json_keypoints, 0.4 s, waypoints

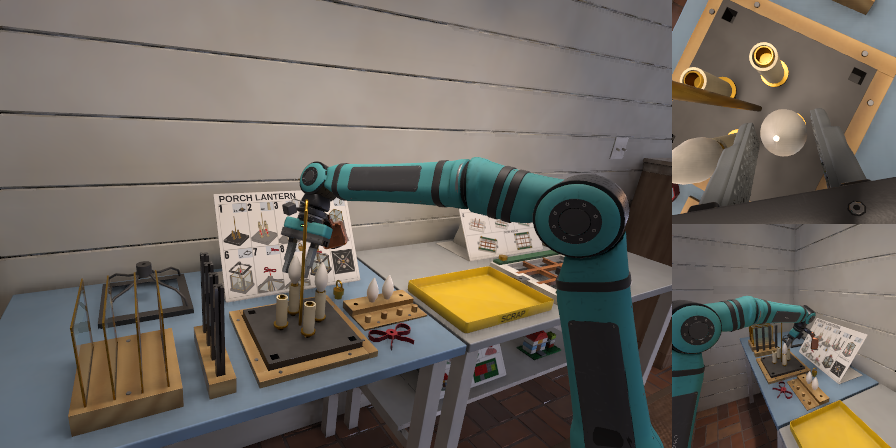R 753 208 150, -16 42 -89, 92 39 2, 41. Base. Camera 78 728 555, 69 -65 -31, -67 -74 7
{"arm": {"points": [772.6, 157.0, 257.1, 725.1, 195.7, 149.5, 780.8, 219.4, 150.5]}, "base": [0.0, 0.0, 0.000]}

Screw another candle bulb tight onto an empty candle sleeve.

{"arm": {"points": [807.7, 196.4, 256.8, 747.7, 179.3, 149.9, 760.3, 238.6, 150.5]}}
